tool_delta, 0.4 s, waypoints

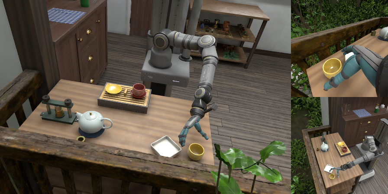R 277 702 627, 28 64 -71, -93 0 -36, 81, tips 13 -20 98, 18 99 99, 4 97 101. Base. Camera 768, 6 61 79, 100 -9 0

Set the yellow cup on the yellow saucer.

R492500540500500500500t500504502i500491506m500492504 B500500500
